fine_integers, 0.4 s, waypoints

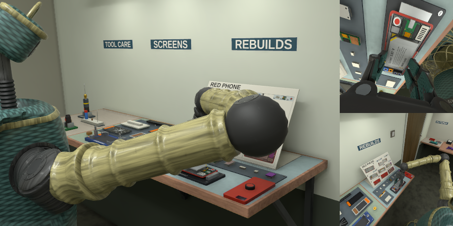R 575 -169 54, -3 37 -93, -100 -7 0, 55. Camera -222 -1063 494, 61 76 -23, 77 -63 -4
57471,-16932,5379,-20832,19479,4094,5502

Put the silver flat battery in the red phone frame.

57423,-16961,5103,-20837,19476,4069,4912
